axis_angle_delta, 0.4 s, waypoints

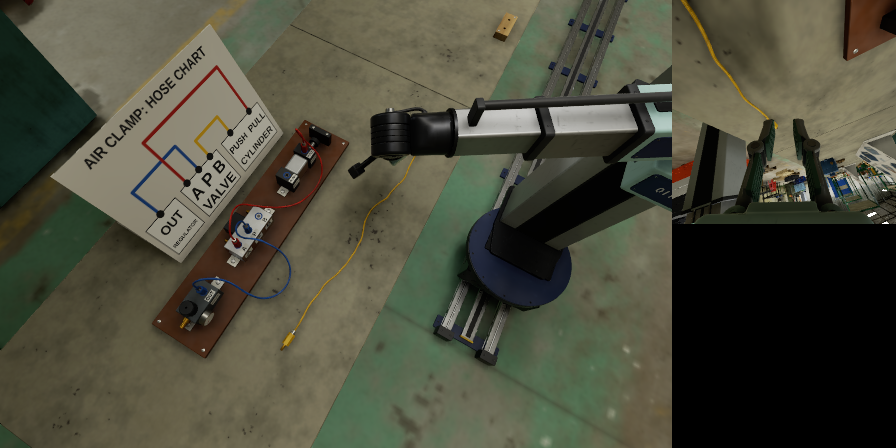R 287 -604 91, -50 -2 -87, -35 -91 23, 24. Base. Camera 773 -520 793, -34 -14 -93, -49 87 4

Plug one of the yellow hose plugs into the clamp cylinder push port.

position: -6.2 4.6 -4.3; rotation: 0.62 0.56 0.55 26.2
